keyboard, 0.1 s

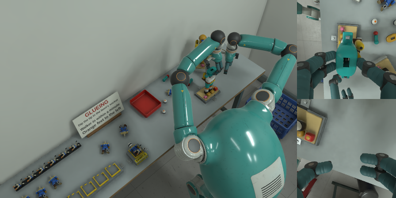R 433 1355 1247, 1 100 -1, 37 0 93, 44, tips 0 -31 129, 12 29 130, -12 30 130. L 316 1255 1151, 1 100 0, -67 1 74, 33, tips 0 25 145, 12 -25 146, -12 -25 147. Base. Camera 1475, -3 80 60, 100 3 0

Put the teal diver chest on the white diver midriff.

L> x15
